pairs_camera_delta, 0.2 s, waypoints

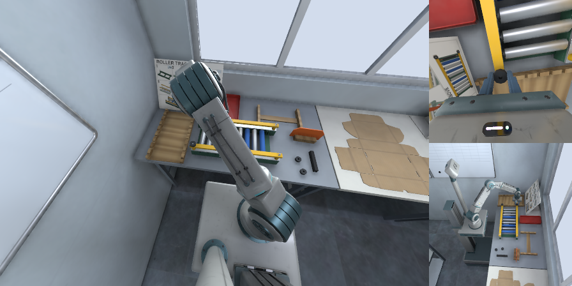R -85 -162 825, 0 52 85, -21 83 -51, 29. Base. Camera 730, 0 -52 -85

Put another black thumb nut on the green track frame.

position x=+0 y=+0 z=+0 rotation rx=+0.0 ry=+13.1 rz=+21.3 grip=+14 | base forward=+0 left=+0 turn_left=+0.0
